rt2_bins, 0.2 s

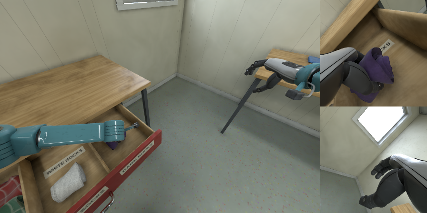R 596 -360 982, 49 8 -87, 85 15 50, 59, tips 15 10 124, 21 84 125, 4 84 125. L 511 221 695, 0 -1 -100, -68 -73 1, 23, tips 16 -30 124, 21 -68 126, 4 -68 125. Base. Head 0 45. Camera 210 0 1227, 71 0 -71, 0 -100 0

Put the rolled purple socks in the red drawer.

0 128 128 128 128 128 128 96 128 128 128 128 128 128 128 128 128 123 123 123 128 128 128 197 128 128 128 128 128 128 128 128 128 128 128 128 128 128
